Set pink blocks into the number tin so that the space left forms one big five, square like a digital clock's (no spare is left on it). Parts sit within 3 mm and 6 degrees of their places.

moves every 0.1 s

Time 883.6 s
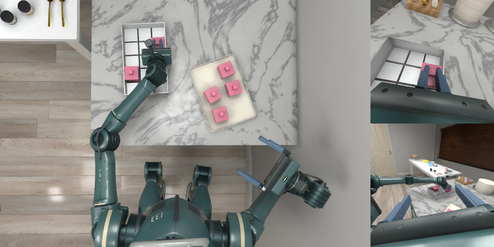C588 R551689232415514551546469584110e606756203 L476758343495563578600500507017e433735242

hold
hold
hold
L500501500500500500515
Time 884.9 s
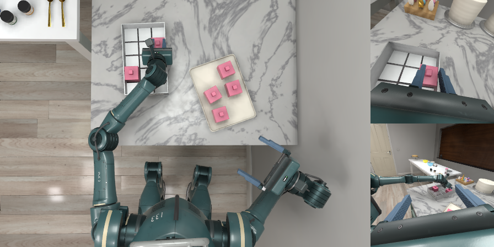C588 R551689232415514551546469584110e606756203 L478753342497563578600500504032e433733242

L523474477500513500500
L527484472500516500500
L529491470500518500500
L529496470500518500500
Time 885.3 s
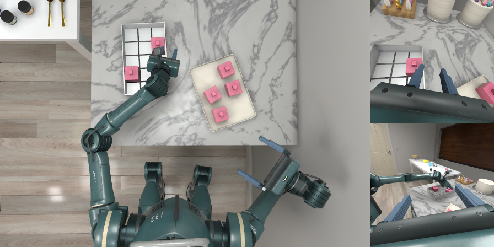C588 R551689232415514551545469584110e606756203 L489744330515562577598500481040e427732241

L530499470500518500500
L530500470500518500500
L529500469500518500500
L529500469500517500500
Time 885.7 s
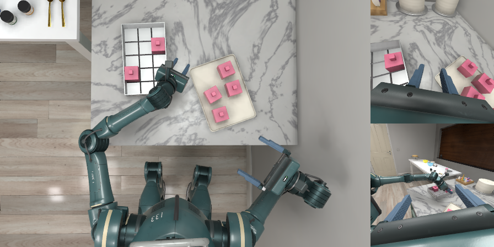C588 R551689232415514551545469584110e606756203 L502744317534562571590501456040e423734240

L529501469499517500500
L530501469499518500500
L530500468500518500500
L529500468500518499500
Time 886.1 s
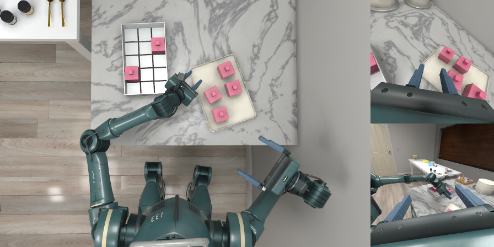C588 R551689232415514551545469584110e606756203 L517744302553562557573501432040e424736240

L529501468500518499500
L528503470500517500500
L525505474500515500500
L522507479500512500500
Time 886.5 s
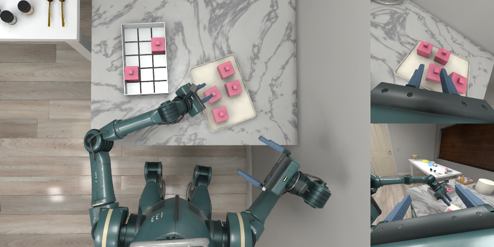C588 R551689232415514551546469584110e606756203 L529746290566562543555500416040e427738240

L515509487500507500500
L509508495
L504505499
hold
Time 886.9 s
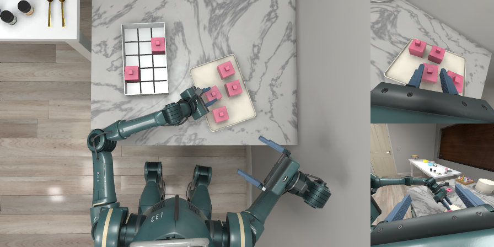C588 R551689232415514551546469584110e606756203 L532749288567562540551501414040e429739240

hold
L500500500
L500501500
L502505502
L504510505499501500500
L507517506
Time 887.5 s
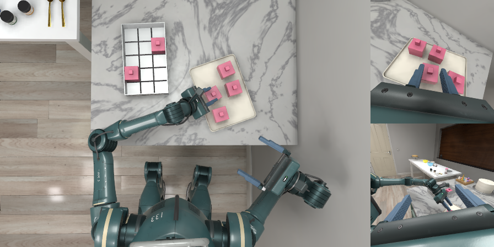C588 R551689232415514551546469584110e606756203 L533751289567562540551500414040e430740240

L508520506500501500500
L507517504500501500500
L505511503
hold
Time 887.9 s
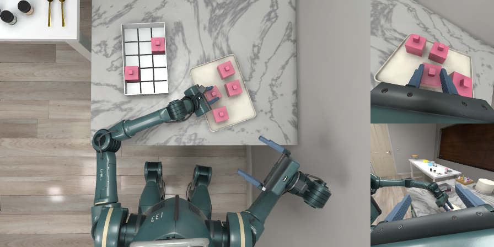C588 R551689232415514551546469584110e606756203 L536758291568563538550500413040e433743240

hold
L500500500500500500472
L500500500
hold
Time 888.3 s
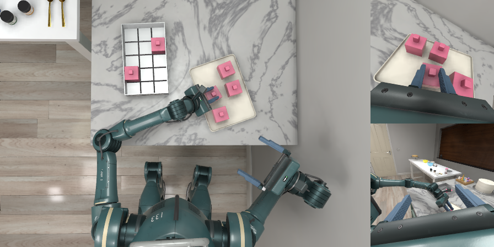C588 R551689232415514551546469584110e606756203 L536758291568563538550500413033e433744240

hold
hold
hold
hold
L500500500500500500494
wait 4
L500492500
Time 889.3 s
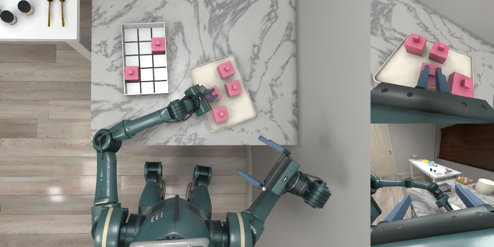C588 R551689232415514551546469584110e606756203 L536758291568563538550500413017e433744240

L499484501
L493472505500497500500
L484465512500493500500
L472466521500488500500
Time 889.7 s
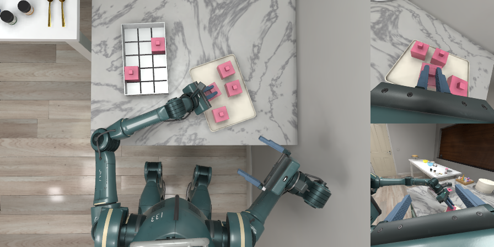C588 R551689232415514551546469584110e606756203 L534750293567563541552500415017e432738241

L463474527500484500500
L460483530500482500500
L459489530500482500500
L458493530500482501500
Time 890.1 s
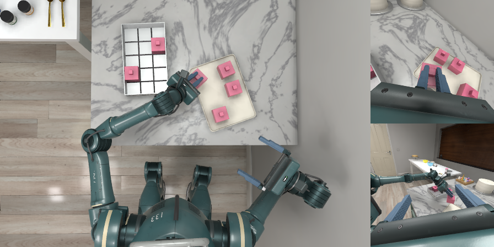C588 R551689232415514551546469584110e606756203 L518739304555563555571499430017e425733241

L458496530500482501500
L458498530500481500500
L458500530501481500500
L458500529501482500500
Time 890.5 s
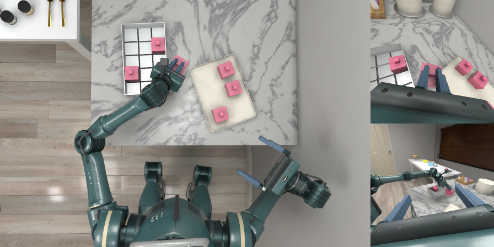C588 R551689232415514551546469584110e606756203 L500738317538563568588499452017e420731240

L457500529500482500500
L457499529500481500500
L458500529500481501500
L458501528500482501500
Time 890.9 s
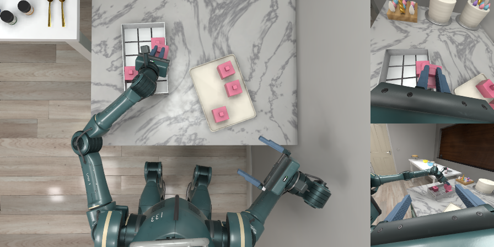C588 R551689232415514551546469584110e606756203 L478738330515563576598500481017e419729240

L459503527500483500500
L463508524500484500500
L471512519501487500500
L483513511501492500500
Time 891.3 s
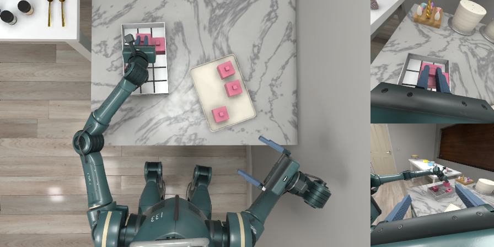C588 R551689232415514551546469584110e606756203 L462741340497563578600500504017e421728240

L492511505
L498506501
hold
hold
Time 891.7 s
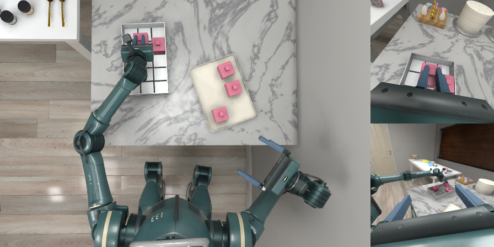C588 R551689232415514551546469584110e606756203 L460744342495562578600500507017e421730240

L500500500
L500501500
L500504500
L501509500500499500500
L502515501
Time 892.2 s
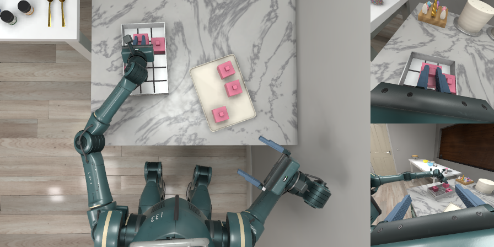C588 R551689232415514551546469584110e606756203 L460746342495563578600500507017e421731240

L503520501
L503521500
L503520499
L502515500
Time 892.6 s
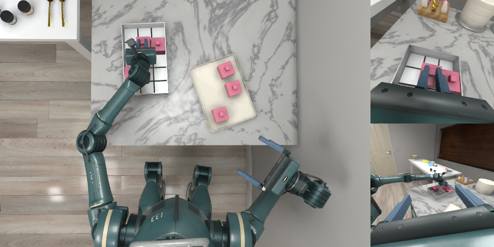C588 R551689232415514551546469584110e606756203 L462754342494562578600500508017e421735240

L501512500
L500508500499500500500
L500505500
hold
hold
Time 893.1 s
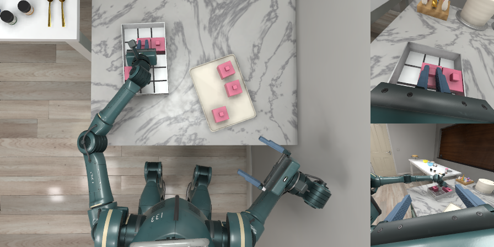C588 R551689232415514551546469583110e606756203 L462758342494563578600500508017e421736239

L500500500500500500500
hold
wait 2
L500501501500500500515
hold
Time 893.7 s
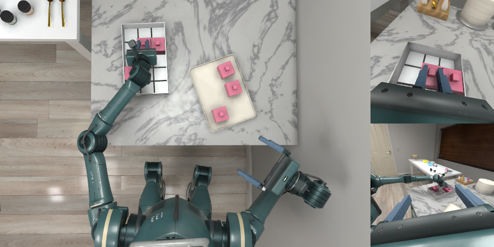C588 R551689232415514551546469584110e606756203 L462758342494562578600500508028e421736239

L500500500
hold
hold
hold
L500494499
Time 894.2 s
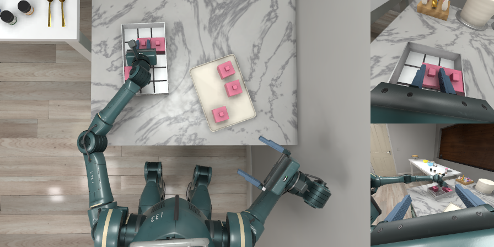C588 R551689232415514551546469584110e606756203 L462758342494562578600500507032e421736239

L502486497499501500500
L510476490499505501500
L520470481500510501508
L529476472500515500500
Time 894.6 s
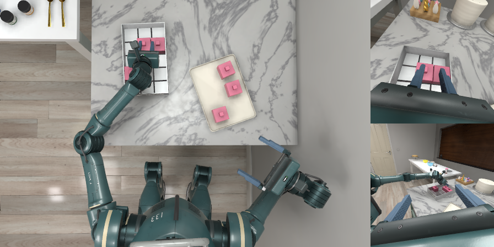C588 R551689232415514551546469584110e606756203 L468747336502563578600500497040e419733239

L535485467500518500500
L538493465500519500500
L538497464500519500500
L538500464499519500500
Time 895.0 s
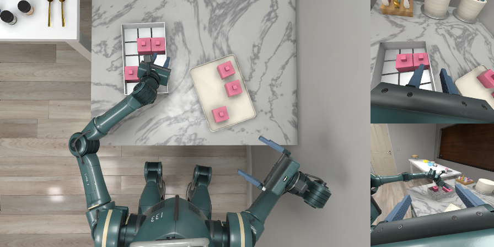C588 R551689232415514551545469584110e606756203 L484744321523563574595501469040e415734238

L538501463499519500500
L538501463500519500500
L537500463500520499500
L537500463499520499500
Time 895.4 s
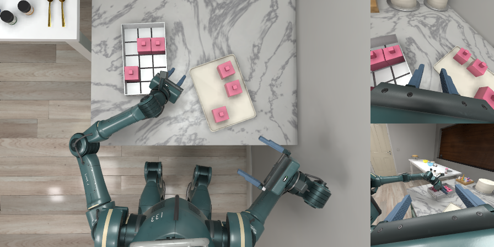C588 R551689232415514551545469584110e606756203 L501745306544563564582500443040e414736237

L537501463499519500500
L538500462500519500500
L537500462500519500500
L536500462500519500500
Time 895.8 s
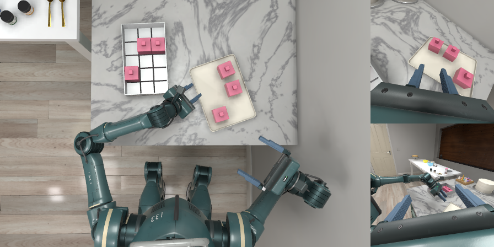C588 R551689232415514551545469584110e606756203 L517745289560563549563501422040e418737238

L536500463500519500500
L536501463499519500500
L535502463499519500500
L531505468500516500500
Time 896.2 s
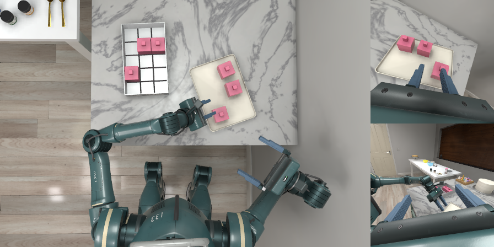C588 R551689232415514551546469584110e606756203 L533746274571564530539500408040e425738240

L527508475500512500500
L518509485
L511508493500502499500
L504505498
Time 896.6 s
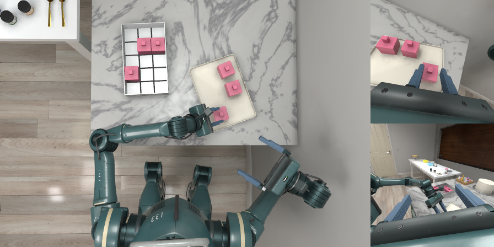C588 R551689232415514551546469584110e606756203 L540749268573563524531500405040e431741240

L501502500
hold
hold
L502505502
L505510504
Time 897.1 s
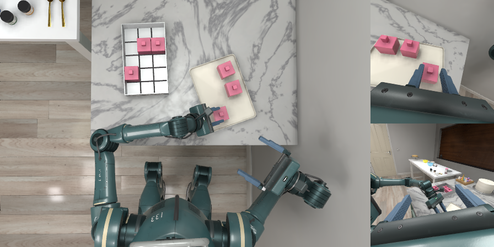C588 R551689232415514551546469583110e606756203 L541750268574563524531500405040e431741240

L509516504
L510519504500501500500
L507516503
L504510501
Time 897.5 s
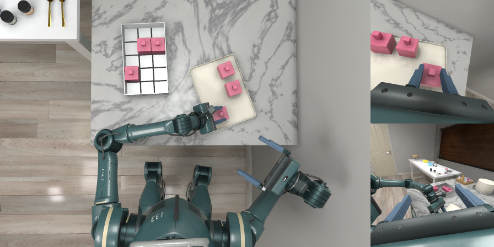C588 R551689232415514551546469584110e606756203 L544758270574563524530500405040e434744240

L502505500
hold
hold
L500499500500500500472
hold
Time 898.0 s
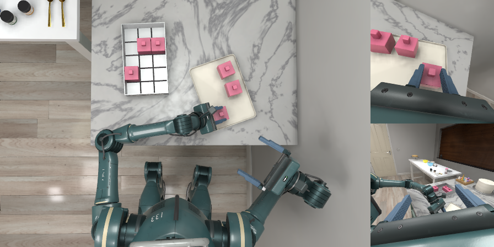C588 R551689232415514551546469584110e606756203 L545758270574563524530500405036e434745239

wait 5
L500500500500500500494
hold
hold
hold
hold
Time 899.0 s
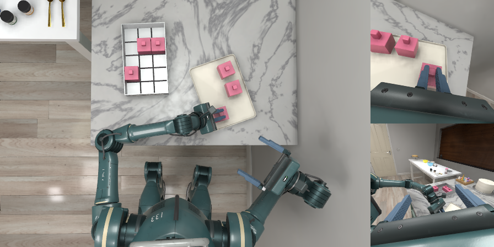C588 R551689232415514551546469584110e606756203 L545758270574563524530500405017e434745239

L500493500
L498484501500499500500
L491471506500495500500
L482464511500491500500
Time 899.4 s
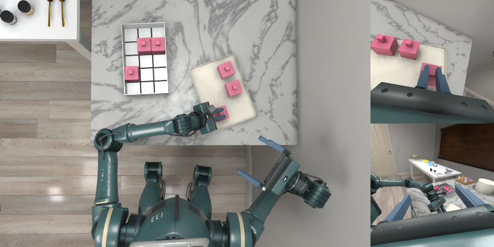C588 R551689232415514551546469584110e606756203 L544754270573563525532500405017e434742240

L473467517500487500500
L466476521500483500500
L463484524500481500500
L462489523500481500500e479488498
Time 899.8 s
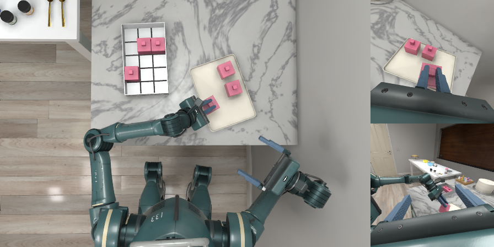C588 R551689232415514551546469584110e606756203 L529740279565563542555500416017e426735241

L462493523500481500500
L462496523500481500500
L462497523500481500500
L462498523500481500500
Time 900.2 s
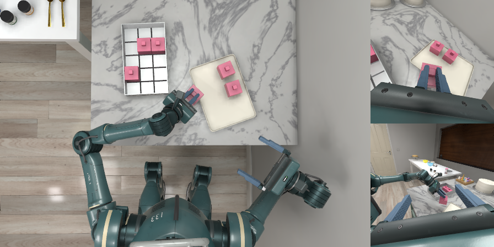C588 R551689232415514551546469584110e606757203 L512738289551563559576500435017e418733239

L461499522499481500500
L461500522499481501500
L461500522500481501500
L461500521500481500500
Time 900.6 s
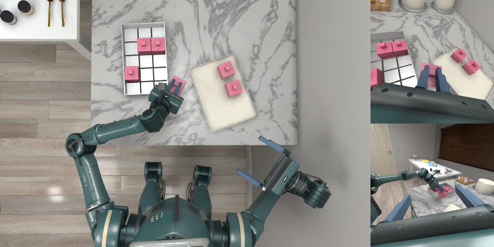C588 R551689232415514551546469584110e606756203 L495737298532563570591500459017e412732237

L461500521500481500500
L461500521500481500500
L461502521500481500500
L462504520500482500500
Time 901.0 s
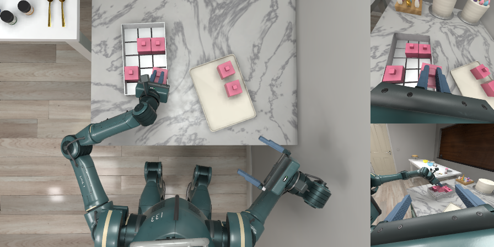C588 R551689232415514551546469584110e606756203 L480738306514563576599499483017e409731236

L466508517500484501500
L472512514500487501500
L483513509500491500500
L492511504
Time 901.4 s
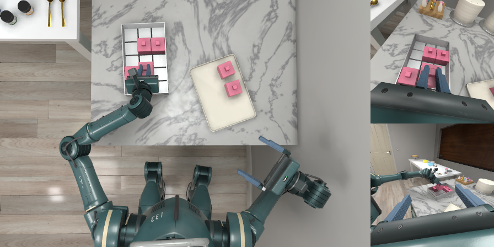C588 R551689232415514551546469584110e606756203 L466742313495564577600500506017e407733235

L498506500500499500500
hold
L500500500
hold
hold
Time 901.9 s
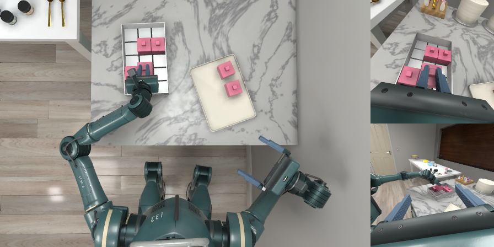C588 R551689232415514551546469584110e606756203 L465744313495564577600500507017e407733235

L500504500
L500509501
L499516501501500500500
L498519500
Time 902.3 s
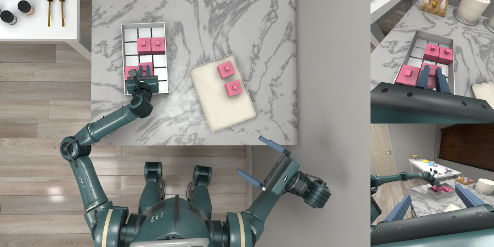C588 R551689232415514551546469584110e606756203 L465748314495563577600500507017e407735234

L498521499
L498519500
L499516500
L499512500
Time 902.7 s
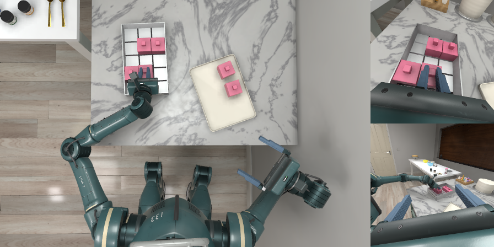C588 R551689232415514551546469584110e606756203 L464756314494563578600500507017e405739233

L500508499
L500505499
hold
L500503500499500500500
hold
hold
L500500500500500500500
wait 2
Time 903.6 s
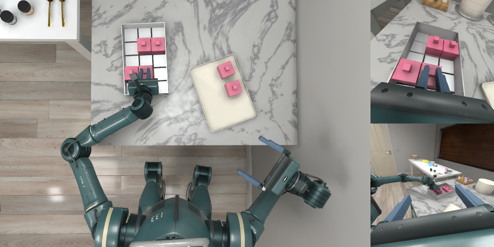C588 R551689232415514551546469584110e606757203 L464758314494563578600500507017e405740232

hold
L500500500500500500515
hold
hold
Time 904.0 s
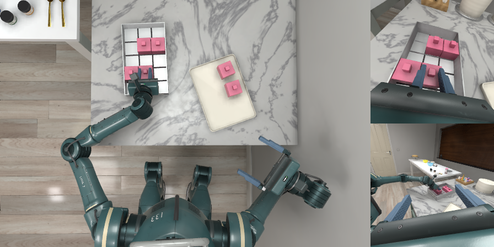C588 R551689232415514551546469584110e606756203 L464758314494563578600500507032e405740232

hold
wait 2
L500495500
L500488500499500500500
L500475496
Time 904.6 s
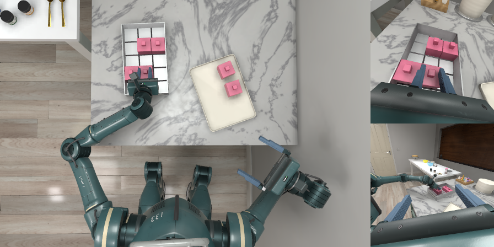C588 R551689232415514551546469584110e606756203 L464755314494563578600500507032e405739233

L499465490
L498462479
L498466470
L497471464
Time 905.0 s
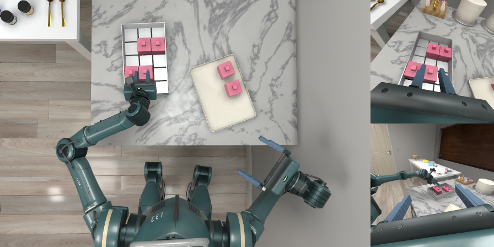C588 R551689232415514551546469584110e606756203 L464740305495563577600500507032e403733233

L497475461
L497481464
L498485470
L498490479e496489498
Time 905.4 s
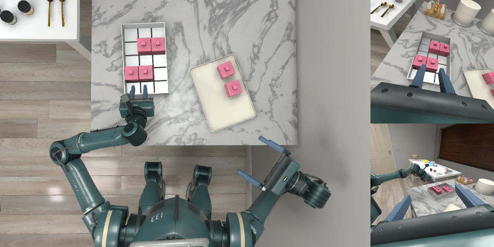C588 R551689232415514551545469584110e606757203 L463732291495563577600500507032e400729232

L499494487500500501500e495489498
L499498494
hold
hold
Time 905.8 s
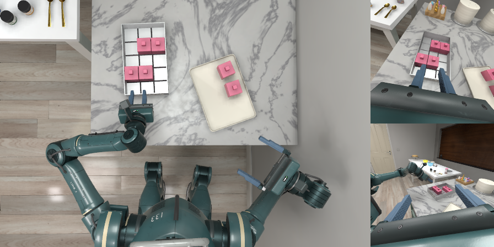C588 R551689232415514551546469584110e606756203 L463730286494563578600500507032e399727231

hold
hold
hold
hold
